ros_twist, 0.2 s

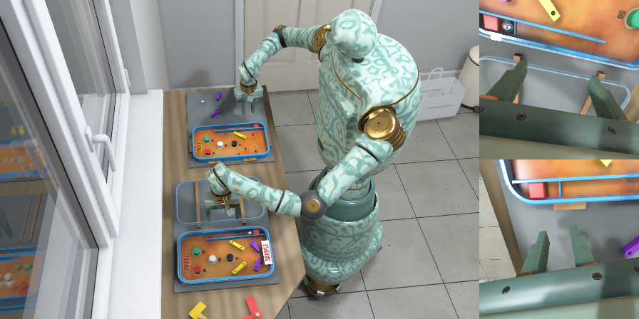R 364 -296 70, 0 1 -100, 100 5 0, 30. L 579 217 90, -1 0 -100, 99 -14 -1, 84. Base. Camera 735 1130 1425, -15 -65 -75, -97 23 0

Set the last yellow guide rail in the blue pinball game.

right_twist: {linear: {x: -0.090, y: -0.152, z: 0.000}, angular: {x: 0.02, y: 0.03, z: -1.25}}
right_gripper: {position: 0.030}
left_twist: {linear: {x: 0.000, y: 0.000, z: 0.000}, angular: {x: 0.00, y: 0.00, z: 0.00}}
left_gripper: {position: 0.084}
cmd_vel: {linear: {x: 0.000, y: 0.000}, angular: {z: 0.00}}
